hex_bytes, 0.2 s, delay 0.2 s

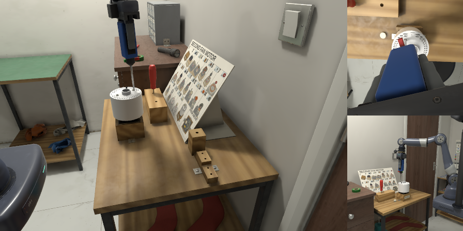R -143 147 714, 2 100 0, 53 -1 -85, 42. Base. Camera 468, -1 50 87, 100 1 0

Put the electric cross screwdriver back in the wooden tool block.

800800800800800800B5D800800800
